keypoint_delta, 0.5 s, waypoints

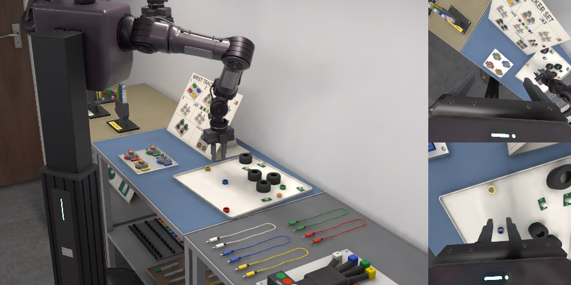R 17 886 1977, 0 100 0, 91 0 41, 29. L -227 470 2222, 0 100 0, 91 0 -41, 110. Base. Camera 971, 0 38 92, 100 0 0

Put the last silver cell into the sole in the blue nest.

R661501385498500503500500497 L500500500 B500500500
